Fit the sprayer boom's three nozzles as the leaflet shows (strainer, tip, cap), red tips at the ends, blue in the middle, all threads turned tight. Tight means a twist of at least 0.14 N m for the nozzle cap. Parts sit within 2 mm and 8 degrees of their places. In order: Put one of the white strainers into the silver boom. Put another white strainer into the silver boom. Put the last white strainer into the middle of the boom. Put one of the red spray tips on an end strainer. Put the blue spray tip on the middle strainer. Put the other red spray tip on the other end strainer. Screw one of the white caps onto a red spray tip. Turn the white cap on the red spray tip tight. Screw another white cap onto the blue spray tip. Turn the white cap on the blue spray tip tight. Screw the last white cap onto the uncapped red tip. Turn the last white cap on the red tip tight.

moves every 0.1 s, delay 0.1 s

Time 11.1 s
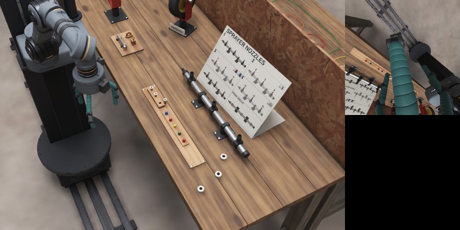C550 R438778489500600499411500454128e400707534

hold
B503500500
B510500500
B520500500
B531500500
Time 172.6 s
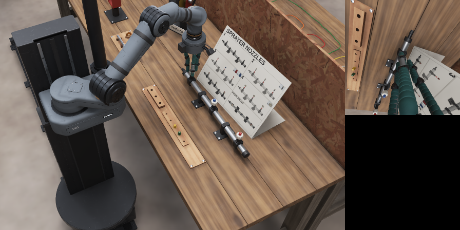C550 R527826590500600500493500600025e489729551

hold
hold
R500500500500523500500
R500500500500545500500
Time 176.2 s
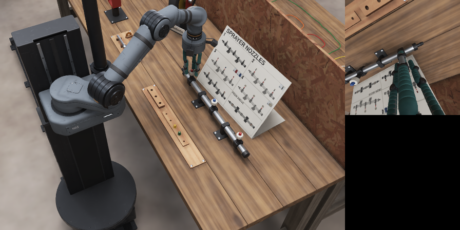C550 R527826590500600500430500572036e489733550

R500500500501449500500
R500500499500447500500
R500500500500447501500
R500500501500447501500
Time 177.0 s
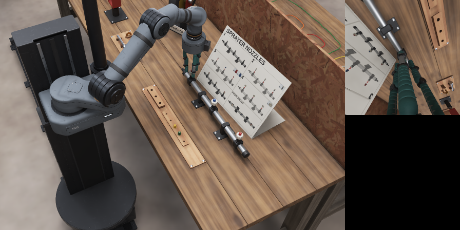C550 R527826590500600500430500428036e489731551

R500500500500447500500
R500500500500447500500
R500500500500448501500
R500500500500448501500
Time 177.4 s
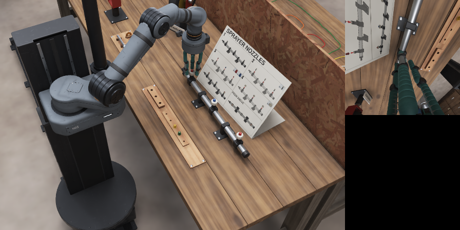C550 R527826590500600500503500400036e489730551

R500500500500447500500
R500500499500447500500
R500500500500448501500
R500500500500448501500
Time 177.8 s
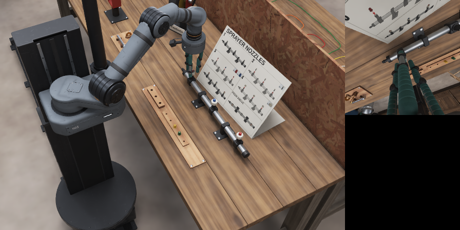C550 R527826590500600500574499433036e489730551

R500500500500447501500
R500500500500447500500
R500500500501448500500
R500500500500448501500
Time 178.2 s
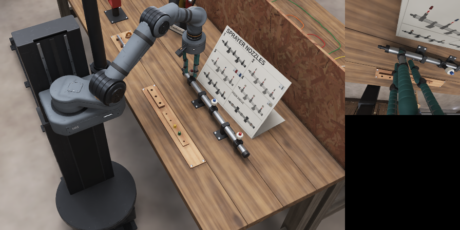C550 R527826590500600500600500496036e489730551

R500500500500447501500
R500500501500447500500
R500500500500447500500
R500500500500447500500
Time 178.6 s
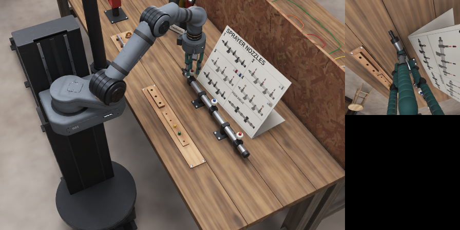C550 R527826590500600500573500569036e489729551

R500500499500448501500
R500500499500452501500
R500500500500470500500
R500500501500489500500
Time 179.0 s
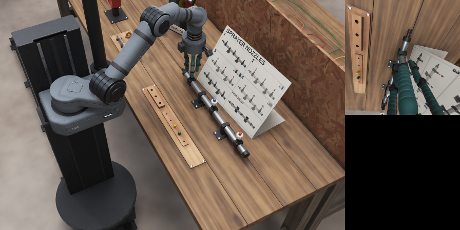C550 R527826590500600500498500600036e489729551

hold
R500500500500500500483
hold
hold
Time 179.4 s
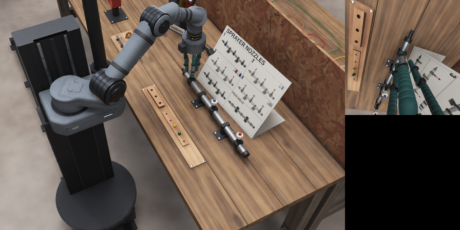C550 R527826590500600500494500600033e489729552

hold
hold
hold
R500500500500500500492
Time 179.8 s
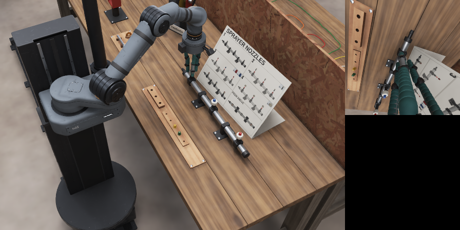C550 R527826590500600500494500600026e489729552

hold
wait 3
R500500500500523500500
R500500500500546500500
R500500500500554499500
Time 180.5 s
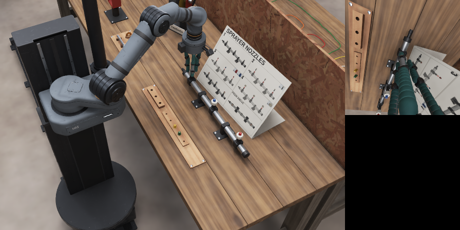C550 R527826590500600500498500600026e489729552

R500500500500554499500e499502498
R500500500500554500500
R500500500500554500500
R500500500499554500500
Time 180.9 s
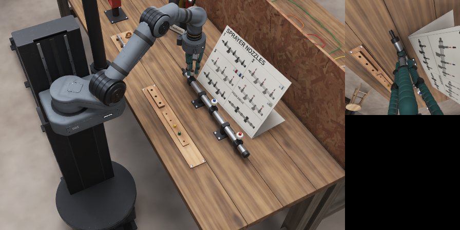C550 R527826590500600500578500563026e489730551

R500500500499554500500
R500500500499554499500
R500500500500554499500
R500500500500554499500
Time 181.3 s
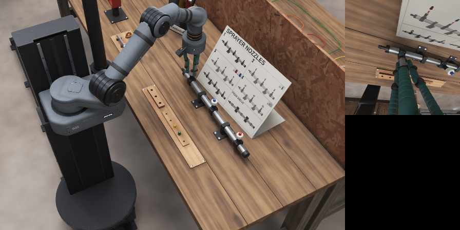C550 R527826590500600500599500486026e489730551

R500500500500554500500
R500500500500554500500
R500500500499554500500
R500500500499555500500e500504499
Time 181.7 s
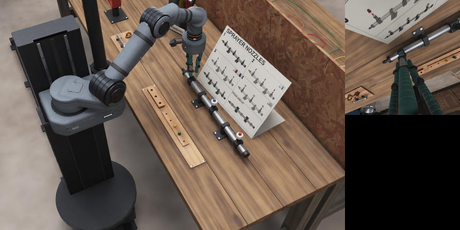C550 R527826590500600500557500418026e489730551

R500500500499555499500
R500500500500554499500
R500500500500552499500
R500500500499542500500
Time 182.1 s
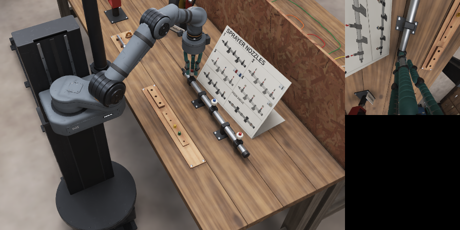C550 R527827590500600500479500402026e489731550

R500500500499532500500
R500500500500527499500
R500500500500526499500
R500500500500526500500
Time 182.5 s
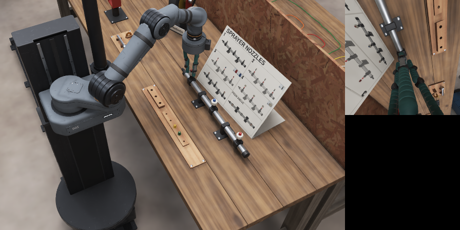C550 R527827590500600500431500427026e489731550

R500500500499526500500
R500500500499526500500
R500500500500527500500
R500500500500527500500
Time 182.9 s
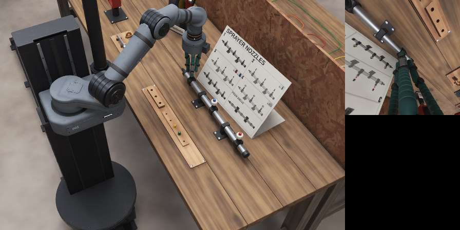C550 R527827590500600500411500455026e489731551

R500501500500526500500
R500500500500520500500
R500500500500513499500
R500500500500509500504
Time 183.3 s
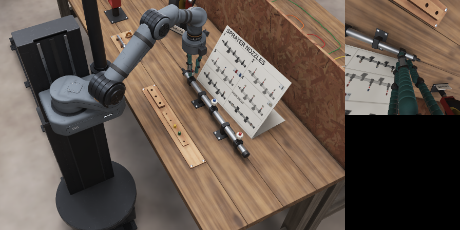C550 R527827590500600500400500494025e489731550

R500500500500509500500
R500500500499510500500
R500500500499509500500
R500500500500499500500
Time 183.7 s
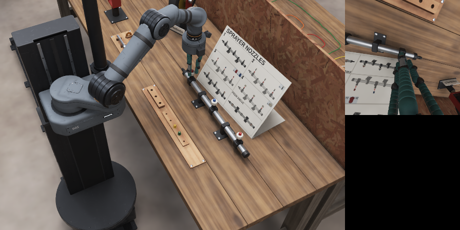C550 R527827590500600500400500507025e489731550

hold
hold
hold
hold
R500500500500502500500
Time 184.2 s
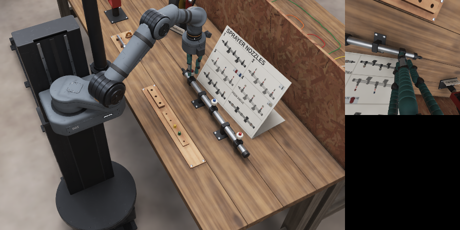C550 R527827590500600500400500507025e489731550

R500500500500504500500
R500500500500505500500
R500500500500506500500
hold
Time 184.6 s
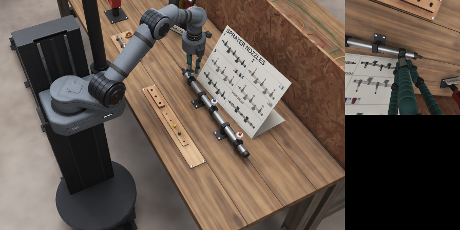C550 R527827590500600500400500510025e489732551

hold
hold
R500500500500502500514
hold
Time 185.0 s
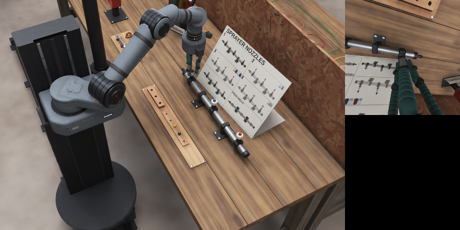C550 R527827590500600500401500513025e489732550

hold
hold
hold
hold
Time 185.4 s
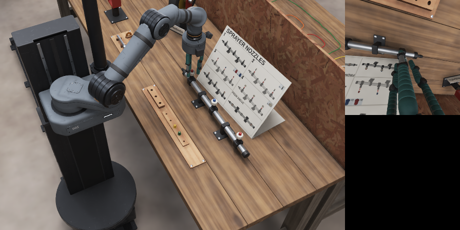C550 R527827590500600500401500514040e489732550

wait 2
R500492500
R499483500
R497475498
R492472495500500500520
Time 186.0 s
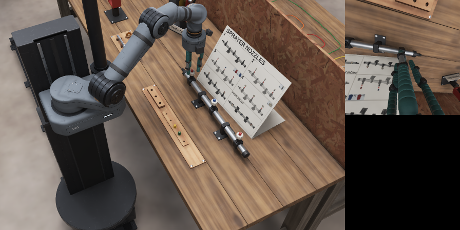C550 R527823590500600500401500514040e489730550

R481474490
R470477485
R465480482
R463484481
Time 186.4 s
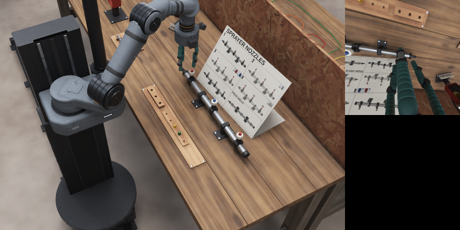C550 R518811585501600500401501514060e481720544

R467488483
R472490485
R478493488
R483495491
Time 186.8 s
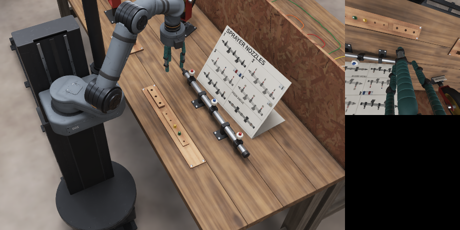C550 R504805578501600501401501514060e471712534

R490497496
hold
hold
hold
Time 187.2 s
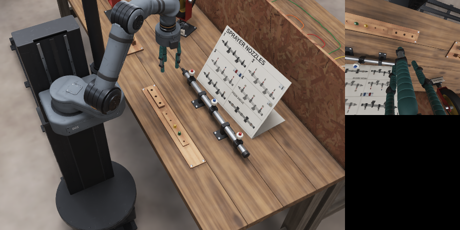C550 R500804576501600500401501514060e468710531

hold
hold
R500500500
hold
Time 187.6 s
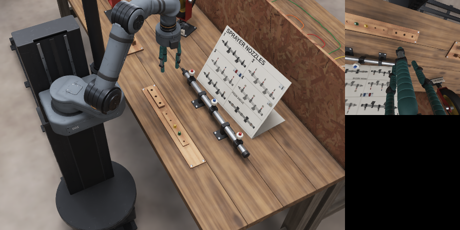C550 R500804576500600500401500514060e468710532

hold
hold
hold
hold
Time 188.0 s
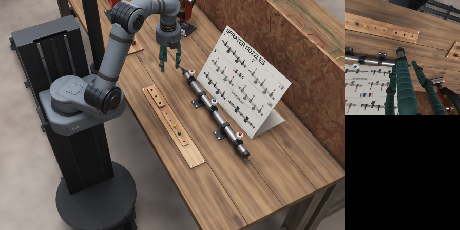C550 R500804576500600500401500514060e468710532

done
